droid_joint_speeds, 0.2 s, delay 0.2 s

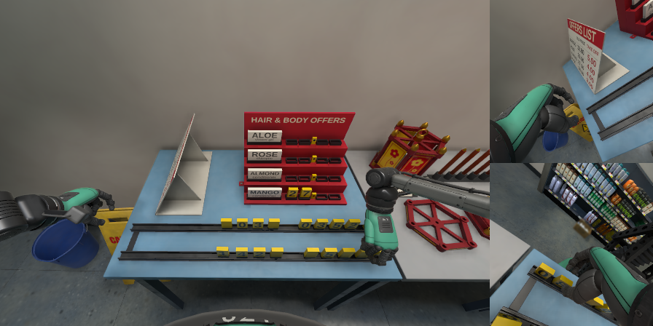R joints 54 61 -85 86 90 -95 -155, 307 -366 82, 0 0 -100, -100 1 0, 30, tips 15 25 124, 24 69 126, 6 69 125, -10 40 66, -21 39 60. L joints 58 102 -91 128 39 -33 55, 346 378 186, 0 0 -100, -100 0 0, 5, tips 15 -39 124, 21 -82 125, 6 -37 72, -10 -40 66, -22 -39 60. Torso joints 429. Base. Head 0 46. Camera 83 0 669, 69 0 -72, 0 -100 0

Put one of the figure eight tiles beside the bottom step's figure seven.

[-0.11, -0.15, -0.03, -0.20, -0.07, 0.15, -0.06, 0.85, 0.000, 0.041, 0.000, 0.000, -0.017, -0.003, 0.000, -0.041, 0.000, 0.000, 0.000, 0.000, 0.000, 0.000, 0.000, 0.00, 0.00, 0.00, 0.00, 0.00, 0.00, 0.00, 0.95, 0.000, 0.000, 0.000, 0.000, 0.000, 0.000, 0.000, 0.000, 0.000, 0.000, 0.000, 0.000, 0.000, 0.000, 0.000, 0.000, 0.000, 0.000, 0.00, 0.00, 0.00]
